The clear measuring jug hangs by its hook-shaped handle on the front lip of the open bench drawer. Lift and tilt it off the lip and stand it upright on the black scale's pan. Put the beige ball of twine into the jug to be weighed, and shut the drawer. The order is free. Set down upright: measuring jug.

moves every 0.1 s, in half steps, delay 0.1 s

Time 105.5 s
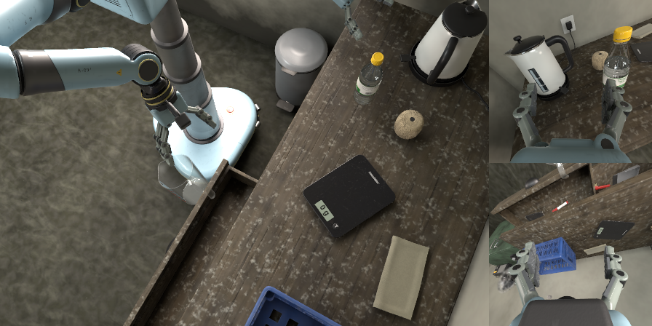C570 R452723344529590468576499565104e373630338 L574761452572529437430527434104e464752527

hold
R500500500501502498500
R503500499505506496500
R508498498511516490500
R514498497518526483500 L499498502
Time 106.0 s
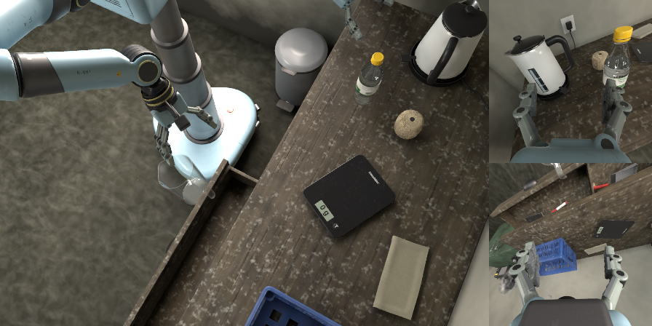C570 R453723344530590469578496562104e371632337 L574761451572529437430527434104e464752527

R521500496523536477500
R525500497531544472500
R532500498539550470500 L500500500
R535500500546554467500
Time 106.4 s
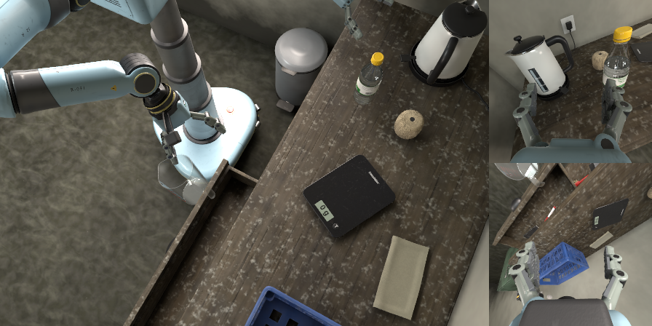C570 R458722344539590478589470534104e365643335 L574761452572529437430527434104e464752528

R540498503550556467500
R543498507555556468500e484610500
R547498512557552471500e490620505
R549498516558546474500e498622511
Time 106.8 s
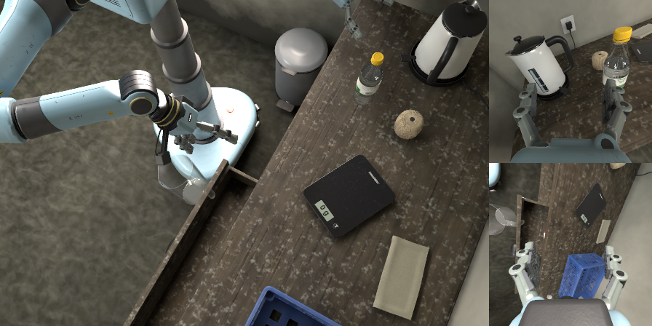C570 R467722345553584494582447479104e358666333 L574761452572529437430527434104e464752528

R548496517556540478500
R543492517552536480500
R538492518544528485500
R531492519535520488500
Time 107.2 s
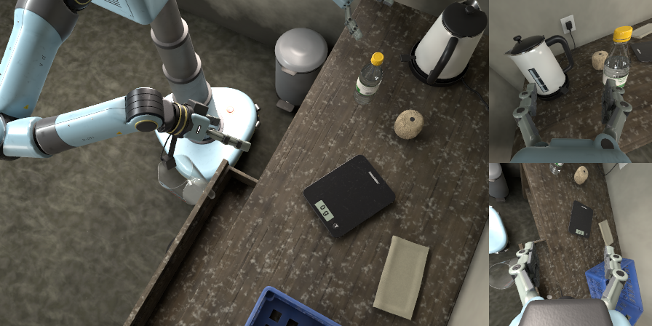C570 R476721348566574510561454436104e360691336 L574761452572529437430528434104e464752528

R523494512526514492500
R512498507515508495500
R503498502
hold
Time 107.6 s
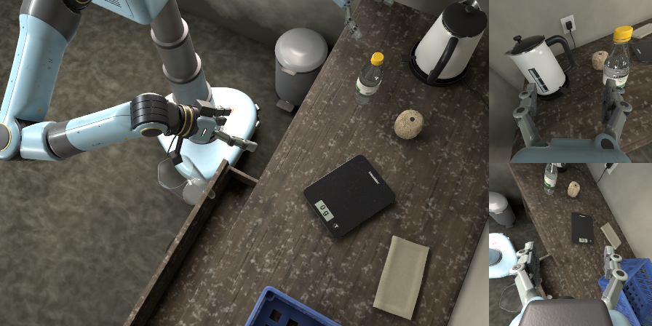C570 R481720351571568516553463424104e363701339 L575761452572529437430527434104e464752528

hold
hold
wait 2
R500498500e501504498 L500498500e502508501
Re503506495 Le502514501
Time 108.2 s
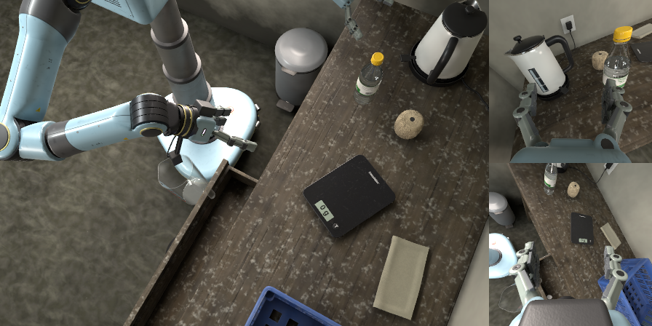C570 R481719350571568516553463424104e363700338 L574761452572529437430527434104e464752528

R502498501e501506494 Le503518502
Re502508492 Le503518502
Re504510493 Le505522503
Re505512491 L500496500e506526501
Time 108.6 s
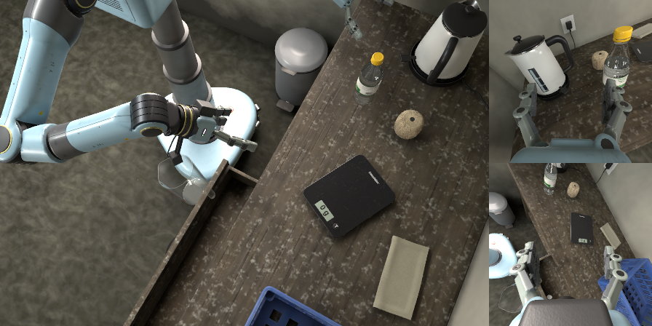C570 R481719350571568516553463424104e363702337 L574761452572529437430527434104e465756528

R500498500e505514491 Le508530502
R500496500e508518491 Le509534501
Re510524492 Le511536502
R502498501e511530493 Le513536501
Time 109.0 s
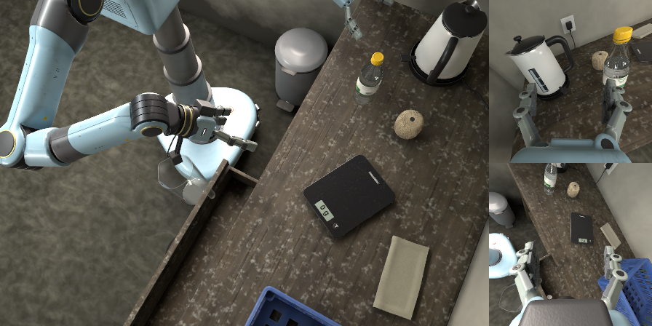C570 R481719350571569516553463424104e364705336 L574761452572529437431527434104e467762528

R502498501501500498500e513534494 Le513536501
Re516536493 Le514538499
Re523546493 Le519542500
Re522542495 Le514534499
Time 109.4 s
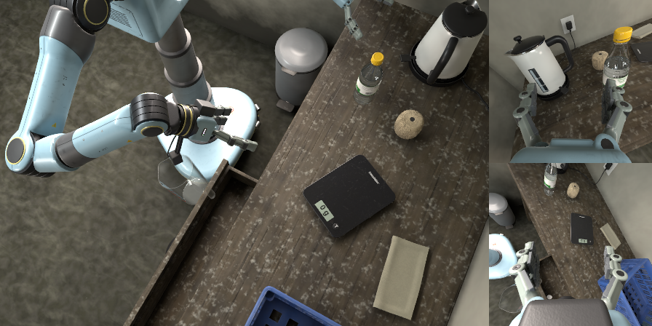C570 R481719351571568516553463424104e367712334 L574761452572529437431528434104e470770529

Re518534497 Le512526500
Re518536497 Le510528499
R500500500e511522497 Le505516499
Re522542495 Le514534499
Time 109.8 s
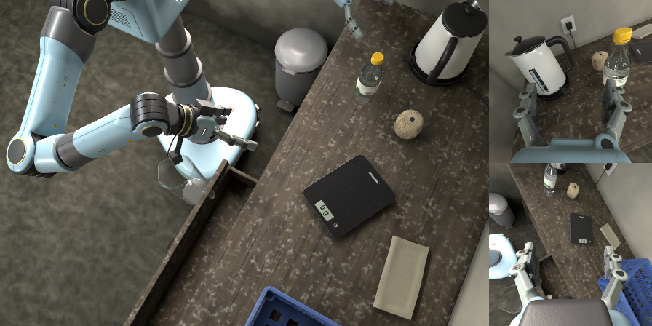C570 R481719351571568516553463424104e368713334 L575760452572529437430528434104e470771529

Re527552493 L500500500e520542498
Re532552494 Le523540497
Re549570492 Le530548497
Re535548496 L500498500e518530497
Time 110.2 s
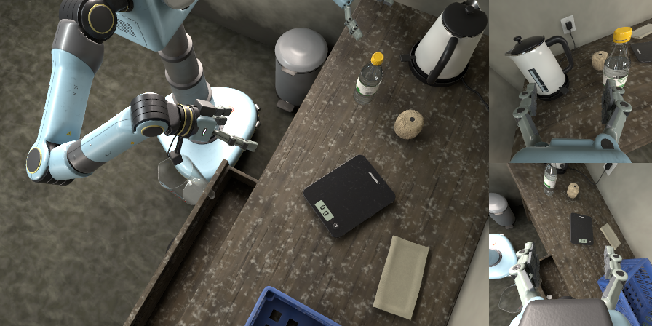C570 R481719351571568516553463424104e373723332 L574761452572529437430527434104e474779528

Re528536496 Le514524497
Re528538496 Le513526498
Re528538496 Le514526499
Re528538496 Le514526499
R500500500e518524497 Le507516500
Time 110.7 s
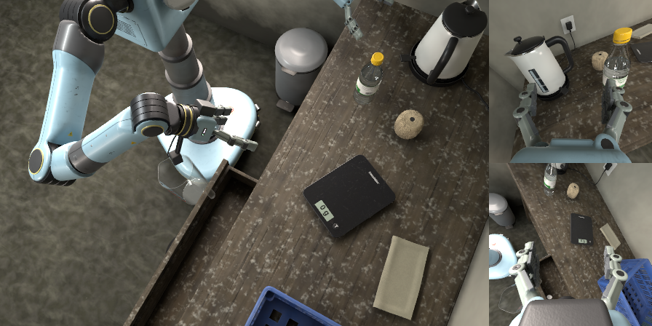C570 R481719351571568516553462424104e374724332 L575760452572529437430528434104e474779528

Re534546495 Le517532499
R502500501e544554494 Le524538498
Re545550495 Le525536497
Re546548493 Le524534496
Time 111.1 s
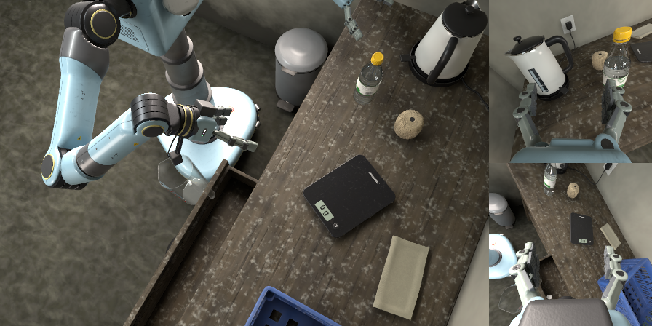C570 R481719350571568516553462424104e379731331 L574761452572529437430527434104e477785528

Re548546494 Le524534496
R502500501502500501500e550544495 L500498500e526534495
Re547540496 Le525530497
Re540530496 L500500500e521526496
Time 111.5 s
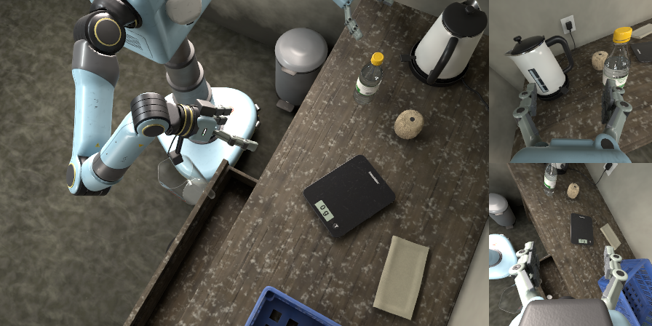C570 R481719351571568516553463424104e389741330 L574761452572529437431528434104e483792527

Re533524496 Le516522496
Re524518498 Le514516497
Re517514499 Le509512496
Re513510498 L500500500e507510497
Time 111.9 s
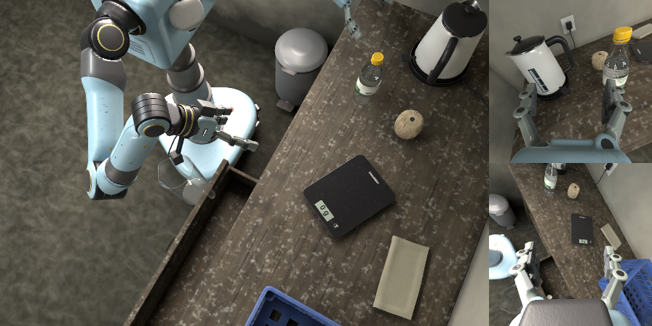C570 R481719350571569516553463424104e397746330 L574761452572529437430528434104e487797526

R500502500e507508500 Le505508499
Re504508498
hold
hold
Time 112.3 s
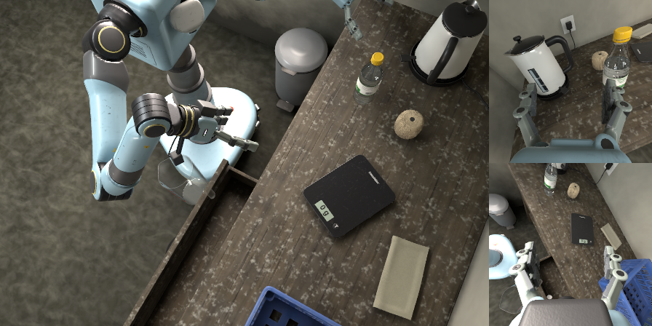C570 R481720350571569516553463424104e399748329 L574761452572529437430527434104e488798526

R499498502
hold
R500500500500500500490
R509506501501500498500
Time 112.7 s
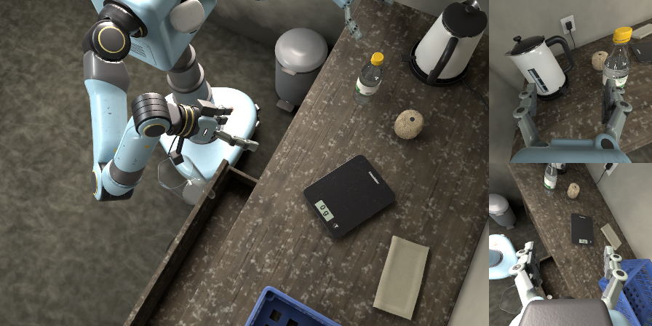C570 R481719351571569516553463424104e399748329 L574761452572529437430528434104e489798526

R523512500504500498500
R546522502508500498500
R566532503511500497500
R583540506513498498500
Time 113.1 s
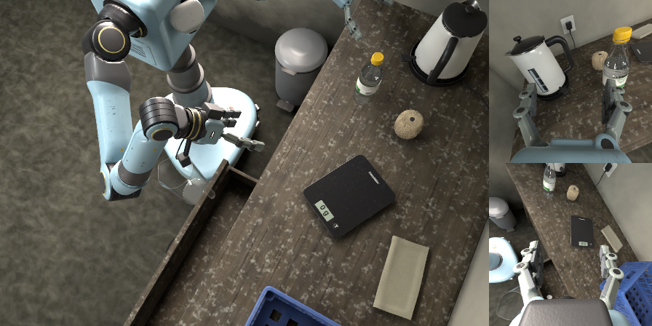C570 R486722351572567519553465423094e405753332 L574761452572529437430528434104e488798526

R593546509515500498500
R597546517518502497500
R597546521520504498500
R598544524519504500500
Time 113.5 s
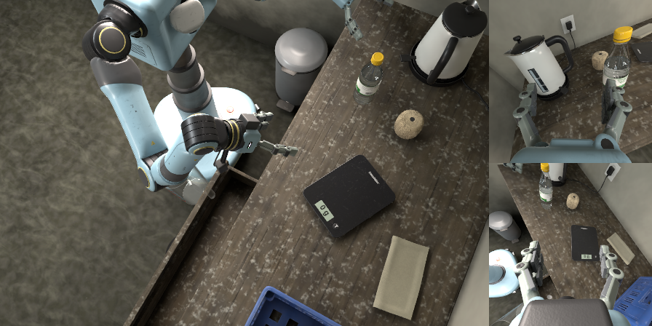C570 R506731352573563527553473419094e426765344 L574761452572529437430528434104e488798526

R597544526517504499500
R595544529517506499500
R592544533517508499500
R594544534515508498500
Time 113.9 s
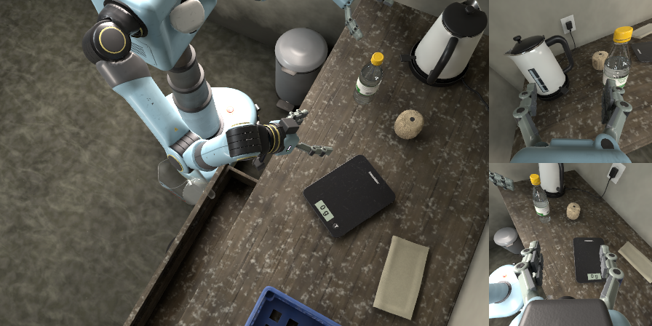C570 R527740358574558534551486415094e441771359 L575761452572529437431528434104e488798526

R593546535513510498500
R590548536512510500500
R588548537510512499500
R588550537508512498500
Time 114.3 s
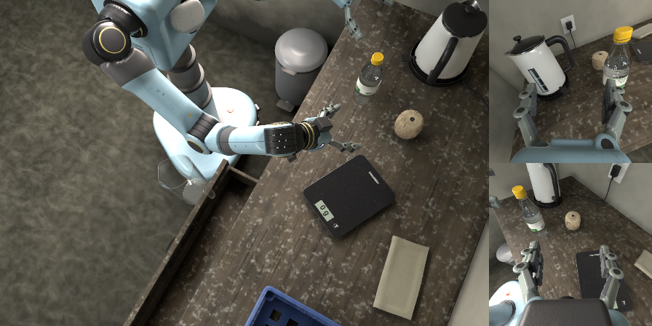C570 R548750366576554537546495411094e452773373 L574761452572529437431528434104e488798526

R585554537507512497500
R582556538505514499500
R579558539503516499500
R572554536499514497500
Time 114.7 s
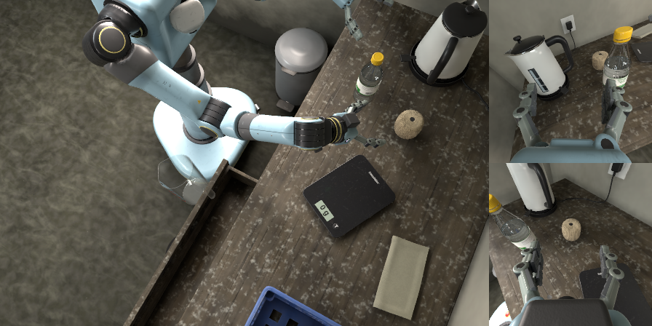C570 R567762374579551534539501408094e459772385 L574761452572529437431528434104e488798526

R562550533498512496500
R547540524498512496500
R531526514
R515512507
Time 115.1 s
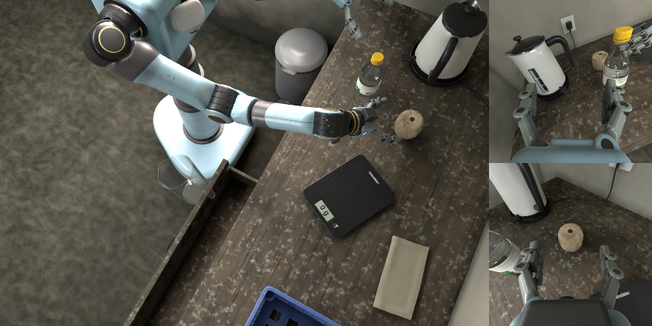C570 R581772381582550526530500405094e463770394 L575761452572529437430528434104e488798526

hold
R498500499500502500500
hold
R500500500
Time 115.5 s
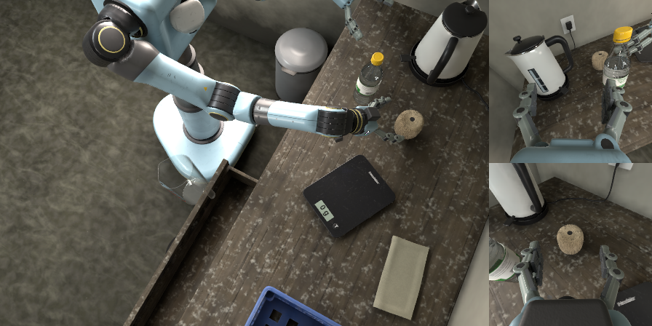C570 R583774382583550525529500404094e464770395 L574761452572529437430528434104e488798526

R506504501
R513512506498502499500
R523526509
R530536511500502500500
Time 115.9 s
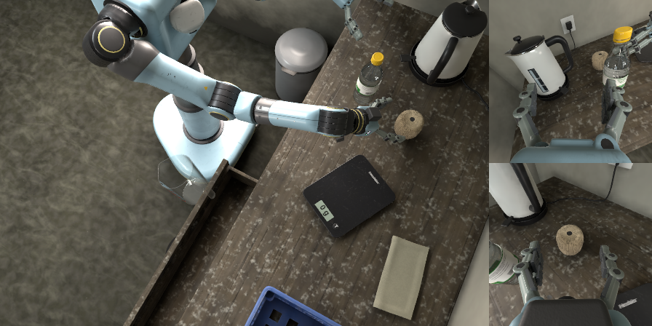C570 R585776382583550524528500404094e465769395 L574761452572529437430528434104e488798526

R533536511
R532532510500502500497
R530528509
R530526509500502500495
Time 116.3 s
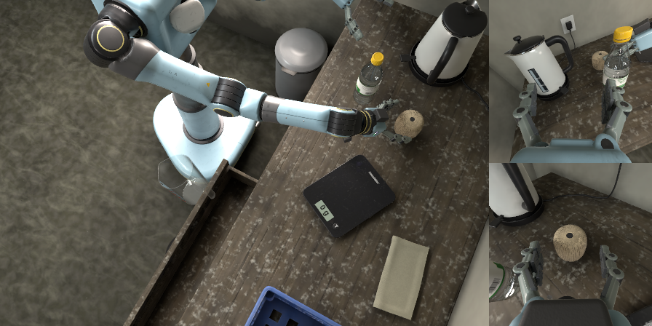C570 R592783385583550523527500404094e468763395 L575761452572529437430528434104e488798526

R525522508
R520516505
R511508502
hold
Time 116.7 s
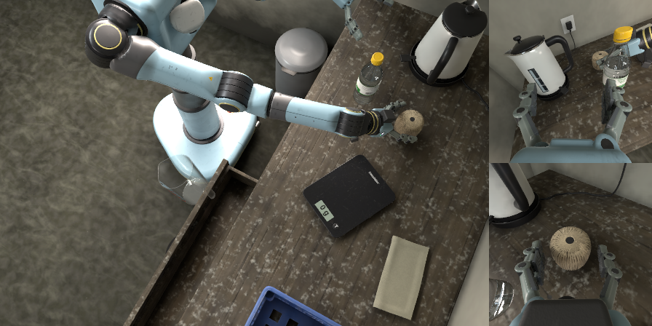C570 R598789387584550523526500403089e473752393 L575761452572529437430528434104e488798526

hold
R498500499500500500460
R500500500500500500460
R499500502500500500460
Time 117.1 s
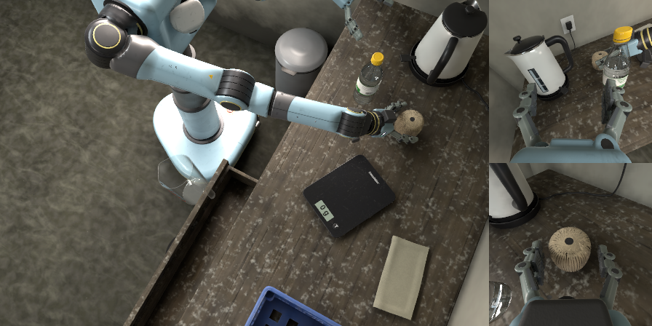C570 R599789386584550523526500403087e474750393 L574761452572529437430528434104e488798526

R499496502500500500460
R500498500500500500490
R500498500500500500490
R498498499500500500490
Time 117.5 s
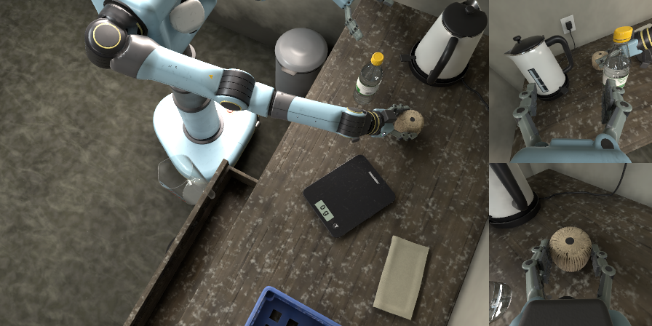C570 R599789386584550523526500403067e474749393 L575761452572529437430528434104e488798526

hold
hold
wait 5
R499496502
hold
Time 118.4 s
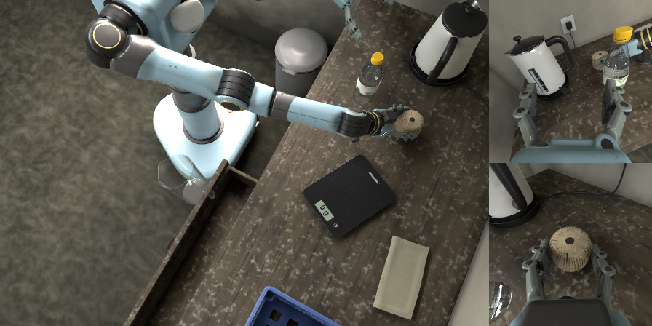C570 R599789386583550523526500403067e474750393 L575761452572529437430528434104e488798526

hold
hold
R492488498
R481474496
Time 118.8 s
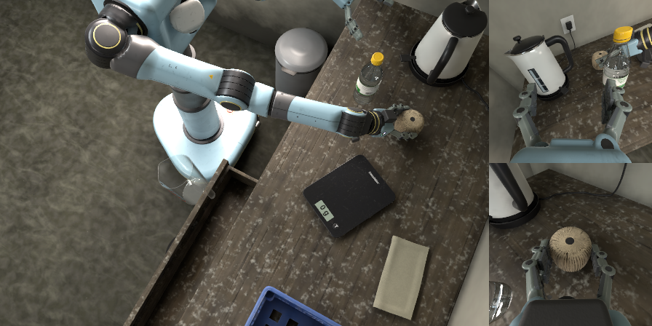C570 R599789386583550523526500403067e474750393 L575761452572529437430528434104e488798526

R472462492499500497500
R466454491
R469460493
R478470494
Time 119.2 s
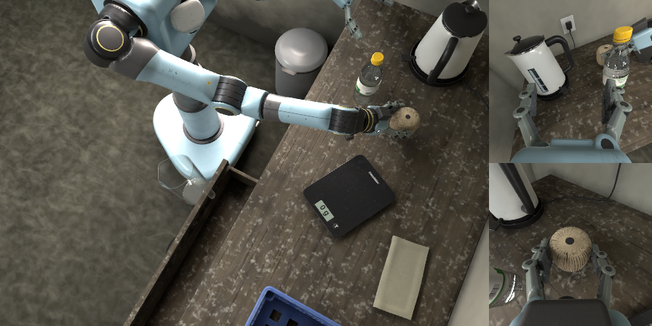C570 R592780385584550522526499403067e469763396 L575761452572529437430527434104e488798526

R490484497
R496492500500498500500
hold
R500498500
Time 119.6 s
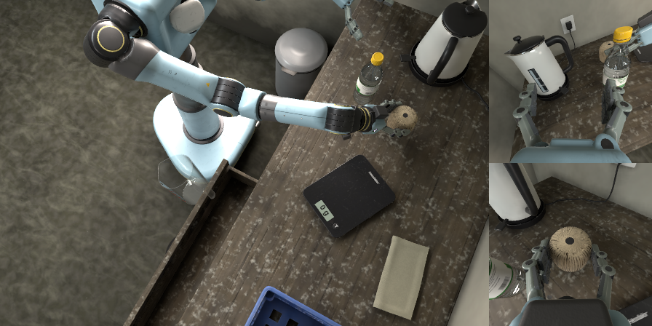C570 R590778384584550523527500404067e467765396 L575761452572529437430528434104e488798526

hold
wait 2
R497496501
R499492502 L500500500
R500486500e500486500 Le490492501
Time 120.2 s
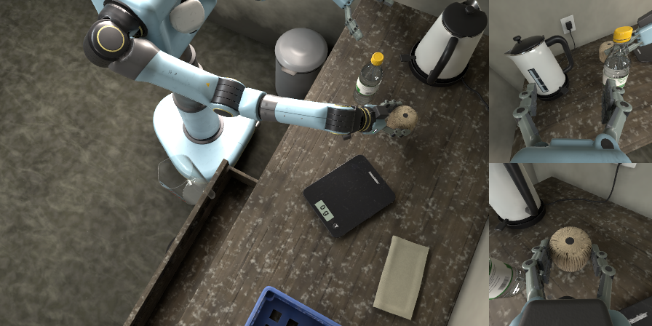C570 R590778384584550523527500404067e467765396 L575761452572529437430528434104e488798526

R500482500e498478499 Le485486502
R497478501e498476499 L497500501e482484503
R497478501e498478499 Le482484503
R500472500e498472499 Le481482505
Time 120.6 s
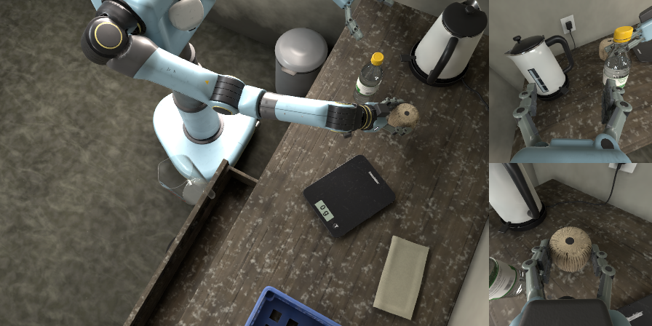C570 R590774384584550523527500404067e467761396 L575761452572529437430528434104e486796526

R500470500e498468499 Le479478504
R498466499e498464499 Le478474505
R498464499e498462499 Le475472506
R498462499e498458499 Le474468505
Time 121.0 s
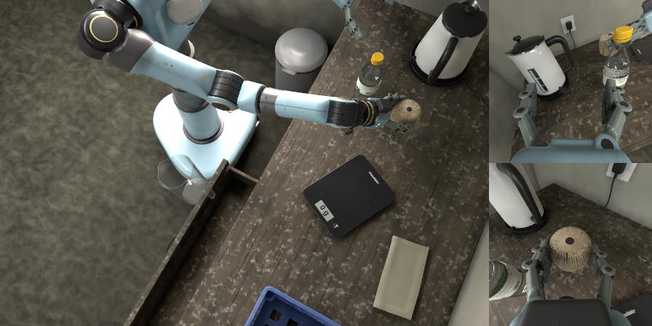C570 R590768384584550523527500404067e467754396 L575761451572529437430528434104e482791527

R499460502e498456499 L499502502e474466505
R499458502e498456499 Le475466503
R497456501e498456499 Le477466503
R498454499e498456499 Le477464503
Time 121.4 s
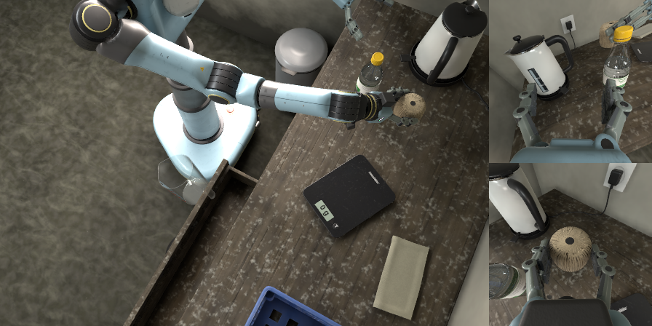C570 R590759384584550523527500404067e467745395 L575761452572529437430528434104e477784528

R498454499e500456500 L497500501e477464503
R500454500e500456500 Le480464502
R499454502e500456500 Le483464501
R499454502e500458500 Le483464501
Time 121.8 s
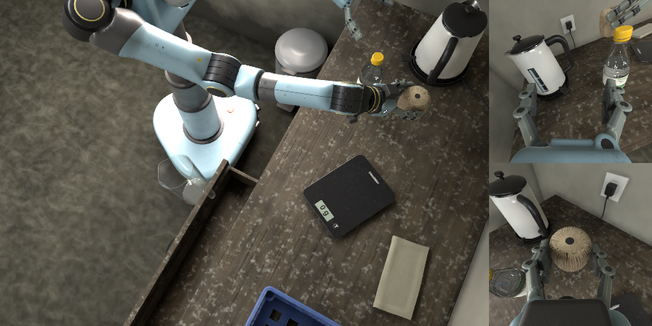C570 R590749384584550523527499404067e467735395 L575761452572529437430528434104e472776528

R498458499e498458499 Le484464500
R498460499e498458499 Le486462501
R498458499e498458499 L499498502e486462501
R499460502e500458500 L499498502e487462499
